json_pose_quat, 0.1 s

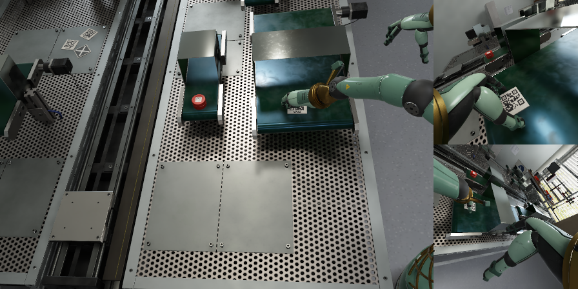R 437 29 296, 0 0 -100, 100 0 0, 81, tips 13 -10 103, 18 89 104, 3 90 105. L 615 199 105, 28 -30 -91, -73 -69 1, 46, tips 13 0 104, 13 -79 105, 5 -37 63. Camera 79 792 1028, 52 -30 -80, -64 -75 -14
{"right": {"position": [0.437, 0.029, 0.296], "rotation": [0.000, -0.707, -0.708, 0.001], "gripper": 0.081, "thumb": [0.013, -0.010, 0.103], "index": [0.018, 0.089, 0.104], "middle": [0.003, 0.090, 0.105]}, "left": {"position": [0.615, 0.199, 0.105], "rotation": [0.086, 0.898, -0.385, 0.193], "gripper": 0.046, "thumb": [0.013, 0.000, 0.104], "index": [0.013, -0.079, 0.105], "middle": [0.005, -0.037, 0.063]}}

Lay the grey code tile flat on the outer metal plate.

{"right": {"position": [0.438, 0.029, 0.295]}, "left": {"position": [0.616, 0.199, 0.104], "rotation": [0.085, 0.898, -0.386, 0.193], "thumb": [0.012, 0.001, 0.105], "index": [0.012, -0.079, 0.106], "middle": [0.005, -0.036, 0.062]}}
